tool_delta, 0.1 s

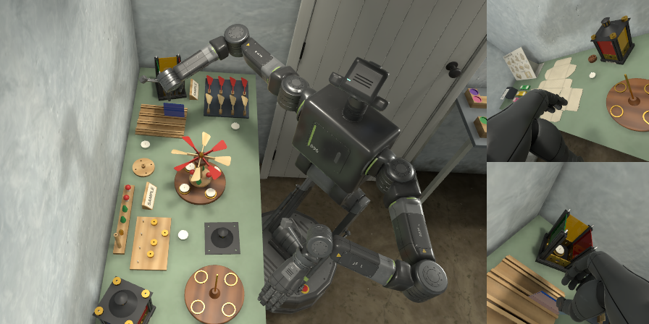R -176 1370 1291, 0 100 1, 1 -1 100, 20, tips 15 30 125, 21 64 126, 4 64 125, -13 65 121, -27 67 109. L 222 1235 432, 0 100 0, 74 0 67, 96, tips 15 12 123, 21 -106 124, 4 -106 125, -13 -107 122, -28 -104 102. Base. Camera 1521, 8 81 57, 99 -10 0

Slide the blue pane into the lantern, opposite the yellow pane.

R499494518501500501500t500500500i500500500m500500501r501500500l500500500 L500500500500500500500 B500500500
